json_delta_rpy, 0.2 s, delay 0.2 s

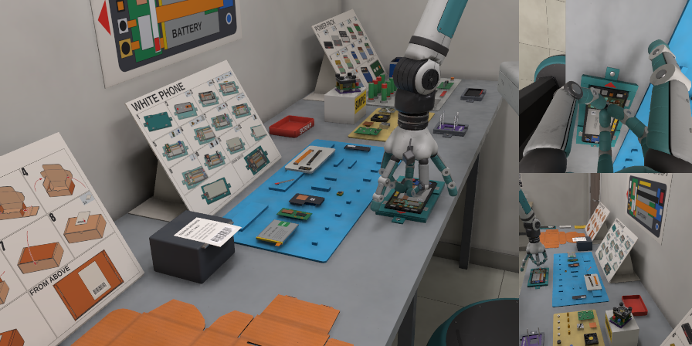R 407 251 50, 3 1 -100, 47 -88 0, 6, tips 0 -12 133, 93 -30 143, 7 8 132, -7 8 133, -92 -30 144. Base. Camera 519 1361 576, 16 -90 -39, -99 -15 -6

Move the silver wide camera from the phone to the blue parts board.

{"arm": {"position": {"x": 0.4, "y": -0.5, "z": 0.2}, "grip": 0.00, "little": {"little_x": 1.3, "little_y": -0.4, "little_z": 0.6}}}
